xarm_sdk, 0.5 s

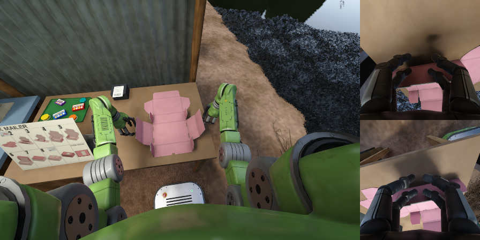R 507 -241 118, 0 23 -97, -98 21 5, 14, tips 18 -17 146, 18 13 145, -18 13 145, -18 -13 145. L 504 239 116, -2 -24 -97, 98 -22 4, 41, tips 18 31 148, 18 -26 148, -18 -27 148, -18 26 148. Base. Camera 101 -9 824, 52 -7 -85, -14 -99 0
right.set_servo_cartesian([507.3, -240.8, 117.9, 177.2, 12.8, -102.6])
right.set_gripper_position(92)
right.move_thumb(18.4, -16.6, 145.6)
right.move_index(18.4, 13.0, 144.9)
right.move_middle(-18.4, 13.1, 145.0)
right.move_ring(-18.4, -13.1, 145.0)
left.set_servo_cartesian([504.1, 239.2, 115.9, 177.9, 13.9, 76.9])
left.set_gripper_position(278)
left.move_thumb(18.4, 31.5, 148.2)
left.move_index(18.4, -25.7, 148.1)
left.move_middle(-18.4, -26.7, 148.4)
left.move_ring(-18.4, 26.3, 148.2)
base.move(0.0, 0.0, 0.0)

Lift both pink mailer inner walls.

right.set_servo_cartesian([515.9, -246.4, 145.8, 174.3, 5.8, -122.9])
right.set_gripper_position(241)
right.move_thumb(18.4, -25.8, 146.8)
right.move_index(18.4, 26.0, 146.6)
right.move_middle(-18.4, 26.2, 146.2)
right.move_ring(-18.4, -26.0, 146.2)
left.set_servo_cartesian([498.3, 243.7, 147.9, 176.5, 9.9, 56.2])
left.set_gripper_position(567)
left.move_thumb(18.4, 49.1, 147.0)
left.move_index(18.4, -50.2, 146.3)
left.move_middle(-18.4, -49.8, 146.8)
left.move_ring(-18.4, 53.2, 146.2)
base.move(0.1, 0.0, 0.0)
